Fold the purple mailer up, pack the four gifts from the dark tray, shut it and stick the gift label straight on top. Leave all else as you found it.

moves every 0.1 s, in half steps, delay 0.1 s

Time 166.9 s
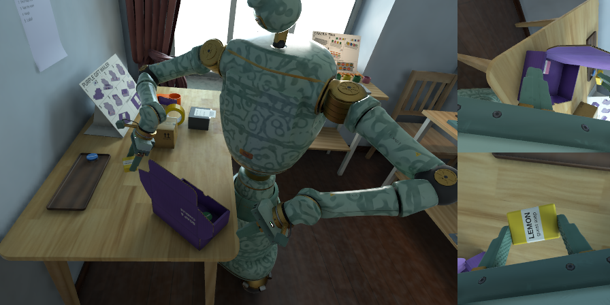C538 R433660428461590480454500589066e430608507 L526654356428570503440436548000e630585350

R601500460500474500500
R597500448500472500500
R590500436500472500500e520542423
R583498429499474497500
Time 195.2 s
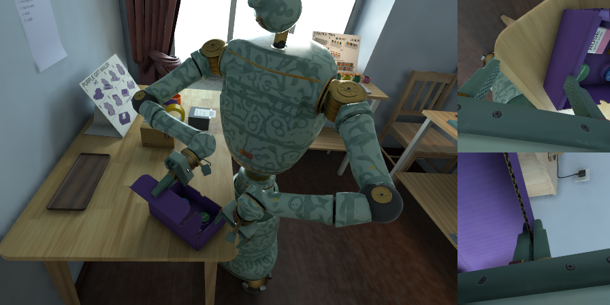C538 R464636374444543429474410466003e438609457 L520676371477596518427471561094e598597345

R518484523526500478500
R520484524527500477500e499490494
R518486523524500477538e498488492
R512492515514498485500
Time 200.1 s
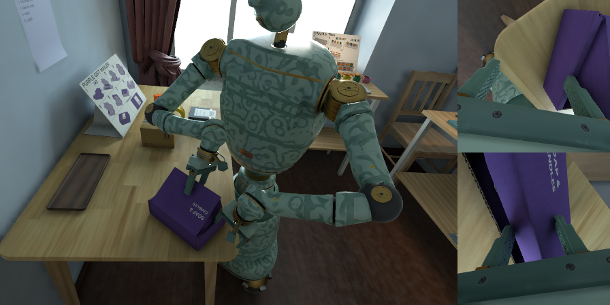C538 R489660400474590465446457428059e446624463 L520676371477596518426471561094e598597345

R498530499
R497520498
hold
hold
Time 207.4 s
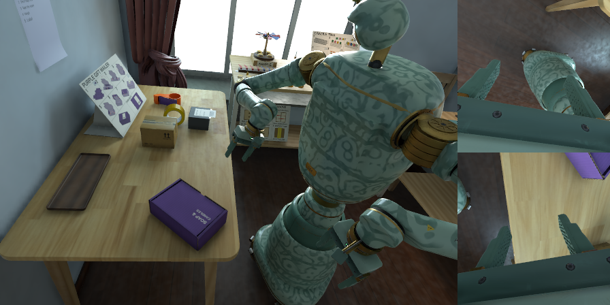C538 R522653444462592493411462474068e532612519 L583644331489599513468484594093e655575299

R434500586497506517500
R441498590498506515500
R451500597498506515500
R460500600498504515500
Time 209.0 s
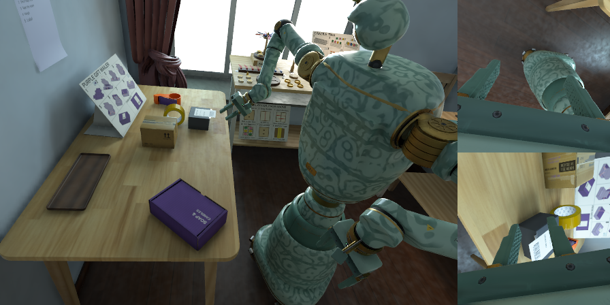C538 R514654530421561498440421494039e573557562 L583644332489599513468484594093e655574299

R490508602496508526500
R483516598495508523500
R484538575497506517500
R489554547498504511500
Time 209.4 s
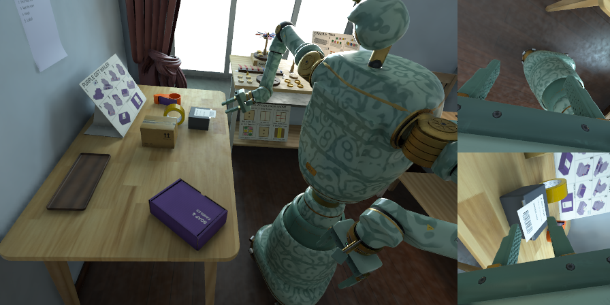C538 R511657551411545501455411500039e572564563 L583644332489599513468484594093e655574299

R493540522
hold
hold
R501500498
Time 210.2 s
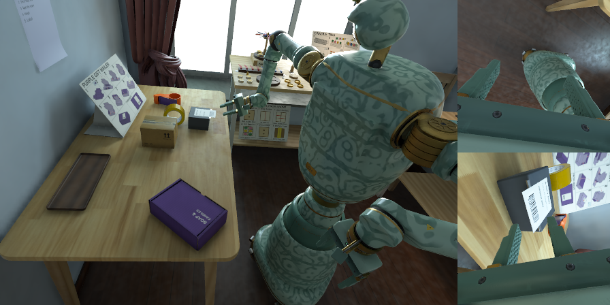C538 R510664556409542502458409501039e569569562 L583644332489599512468485594093e655575299

R461520494
R454516497
R460510500
R469506500
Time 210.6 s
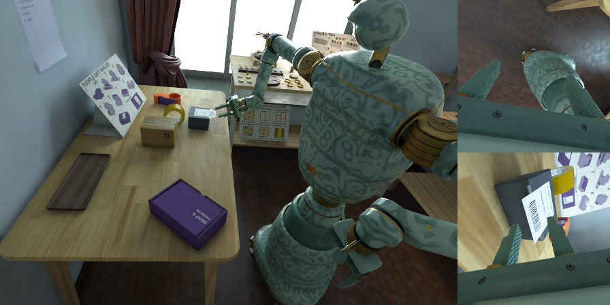C538 R501668555409542501458409501039e565574561 L583644332489599512468485594093e655575299

R483502501
hold
hold
R500500500500500500461
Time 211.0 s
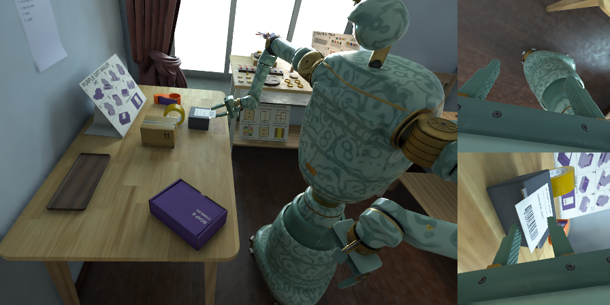C538 R498668555409542501458409501039e565575561 L583644332489599512468485594093e655575299

R500500500
hold
hold
R503504499
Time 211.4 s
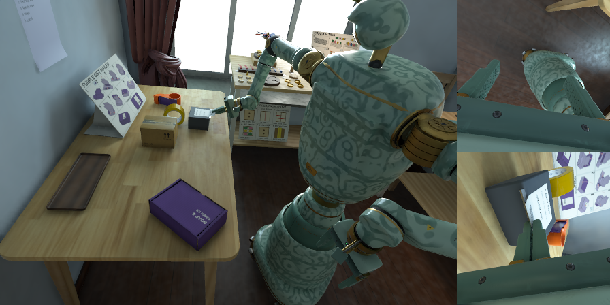C538 R498668555409541501459409501000e565575561 L583644331489599512468484594093e655574299

R503496499
R501484498
R496468500
R490458501
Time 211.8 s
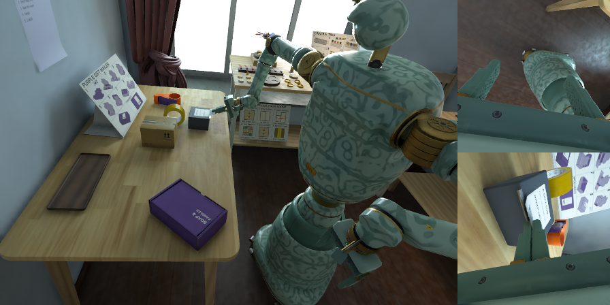C538 R497666555409542501458409501000e567572562 L583644332489599512468485594093e655575299

R483450501
R478440498
R483422489500498500500
R493410474500494500500
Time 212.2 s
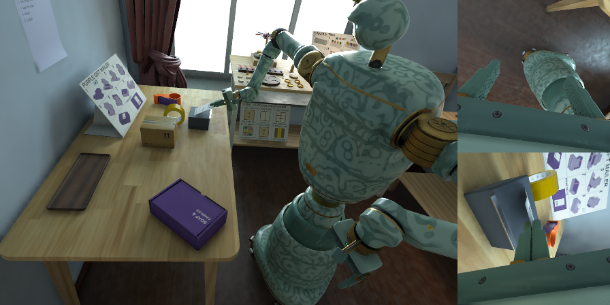C538 R494654554409542501458409501000e572562563 L583644332489599512468485594093e655575299

R497428441500488500500
R495458411499484502500
R491482395499482502500
R490494389500480500500
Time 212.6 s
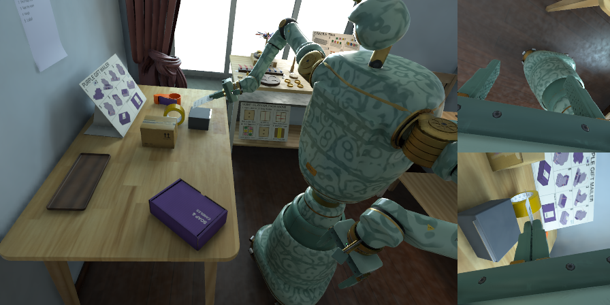C538 R493641540410542493458409497000e575556562 L583644332489599512468485594093e655575299

R492500386500478500500
R493500387499478502500
R493500387499480502500
R493498387500480500500
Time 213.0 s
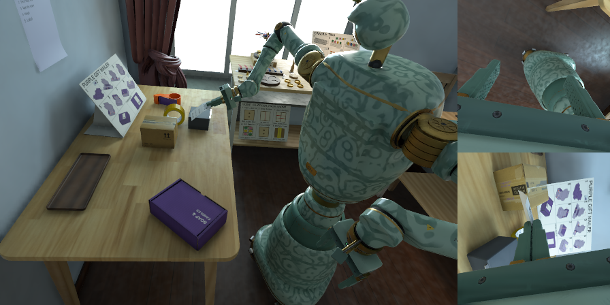C538 R491641516412542480459409491000e569563562 L583644332489599512468485594093e655575299

R495498388500480500500
R494498390500480500500
R492500389500480500500
R492500389500478500500
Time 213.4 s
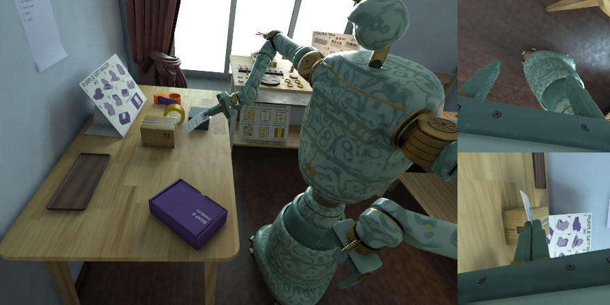C538 R489641492416542467461409484000e561574560 L583644332489599512468485594093e655574299

R495498388500478500500
R494498390500480500500
R494498390499480502500
R494498390499480502500e448554455
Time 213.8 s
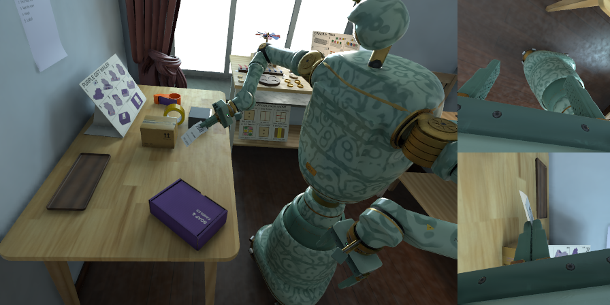C538 R488641470421543456463410479000e554585555 L583644332489599512468485594093e655574299

R494498390498480499500
R492498389498480499500
R494498390500480500500
R493498391500480500500
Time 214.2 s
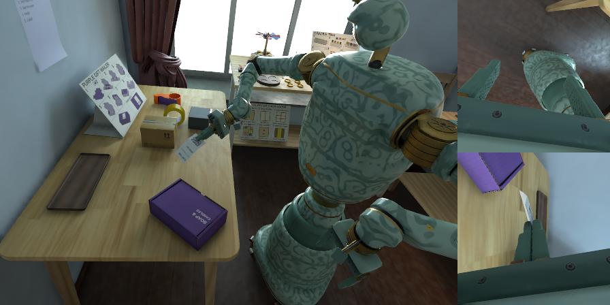C538 R486641443429542443467409474000e540599540 L583644332489599512468485594093e655575299

R495500392500480500500
R495500392500480500500
R495500392500480500500e452512418
R495508395500482500500e457508418
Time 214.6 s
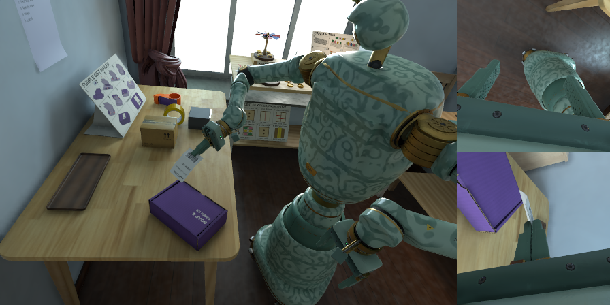C538 R485641419438542433472409469000e530604524 L583644332489599512468485594093e655575299

R496538417500486500500
R496566446501490498500
R501552477
R502520497498498499500
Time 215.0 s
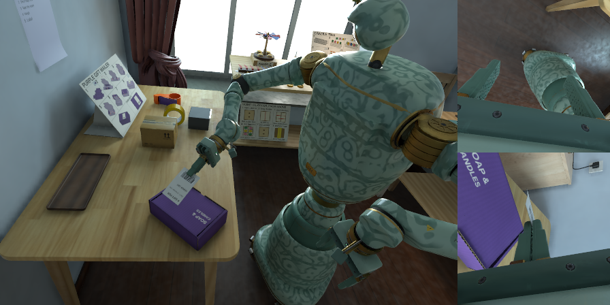C538 R484650403445543428475410466000e527609512 L583644331489599512468485594093e655575299

hold
hold
hold
hold
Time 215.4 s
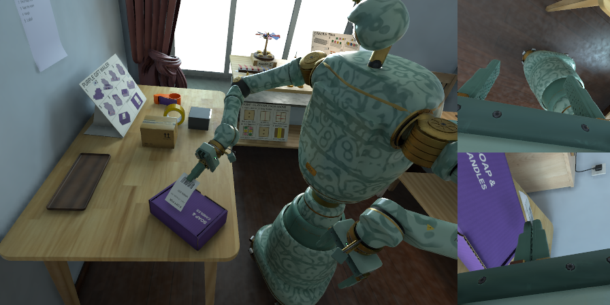C538 R484651403446542427475409466000e527610512 L583644332489599512468485594093e655575299

R500514500
R501526498500502500500
R503528499
R503524502
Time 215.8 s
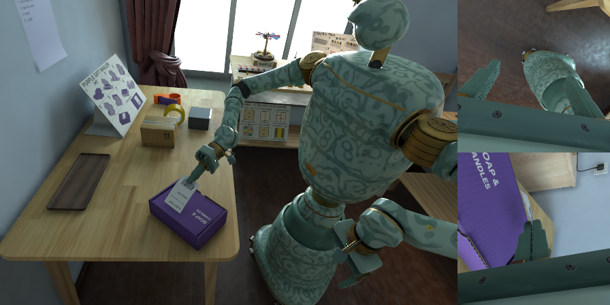C538 R484654403445542428474409467000e529612511 L583644332489599512468485594093e655575299

R507528507
R512536515
R513536517
R510534514
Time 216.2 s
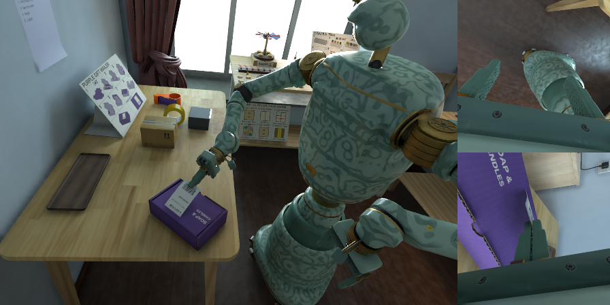C538 R486661405445542428474409467000e532617512 L583644332489599512468484594093e655575299

R506530509
R506524506
R505518503
R502512501
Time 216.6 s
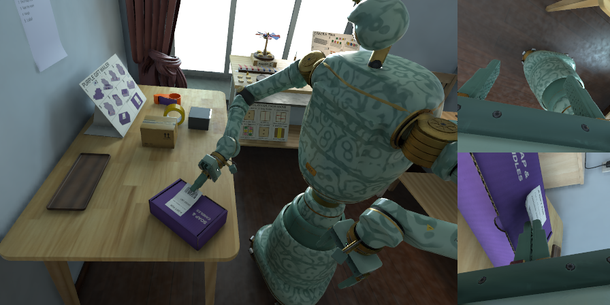C538 R488667407445542428474409467000e535620513 L583644332489599512468485594093e655575299

hold
R500500500500500500514
R501494503
R505490508
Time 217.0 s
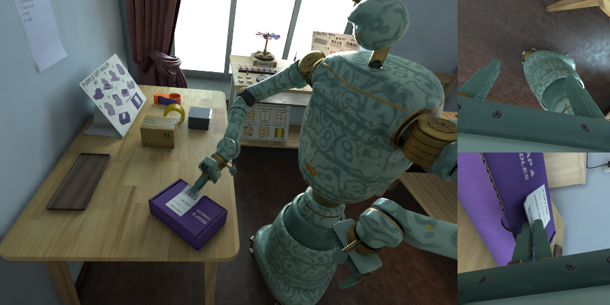C538 R488668407445542428474409467014e535620513 L583644332489599512468485594093e655575299

R523484531
R539482551
R530486538
R512494515
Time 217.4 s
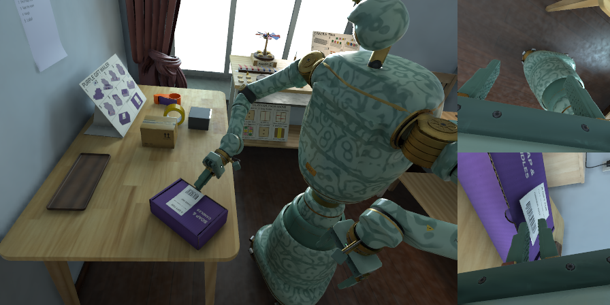C538 R493665414445542428474409467015e538618521 L583644332489599512468484594093e655575299

hold
hold
R496490495513500491500
R492484490523500482500
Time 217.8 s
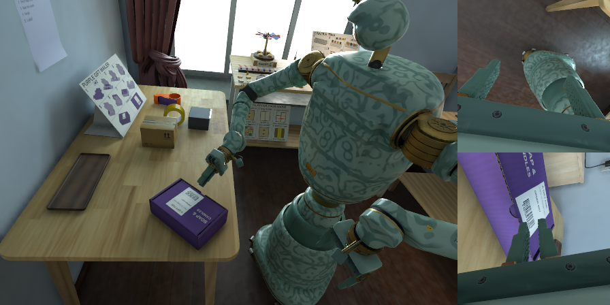C538 R493665414446543428473410466015e536616520 L583644332489599512468485594093e655575299

R489486484528500478500
R486494477528500478486
R478504467530498479500
R470518462527500479500e451448417
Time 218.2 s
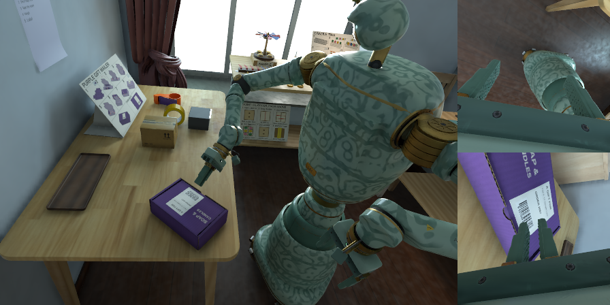C538 R490663410454565439461424449000e524604510 L583644332489599512468485594093e655575299

R479534473519500486500
R492546490
R502536501
R500512500
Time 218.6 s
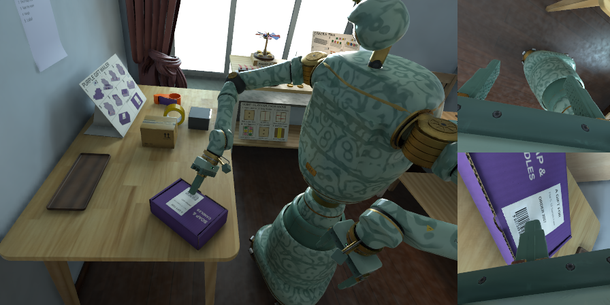C538 R486671406460574447455433441000e521602501 L583644331489599512468485594093e655575299

R493490489
R481474474
R471482460
R472502461
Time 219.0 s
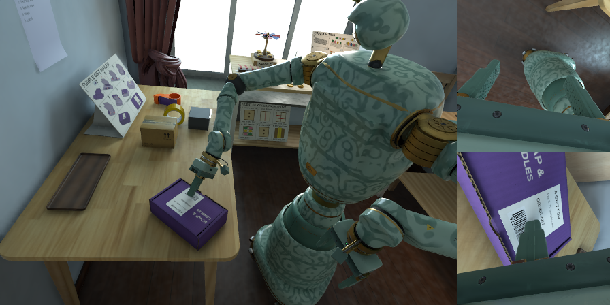C538 R484668402460574447455433441000e519600496 L583644331489599512468485594093e655575299

R482518477
R493522493
R500516500
R500508500
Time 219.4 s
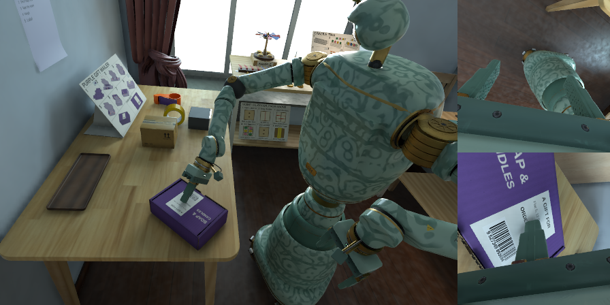C538 R480670397459574446455433441000e519602491 L583644332489599512468485594093e655574299

R491490487
R481474474
R473482464
R475502468
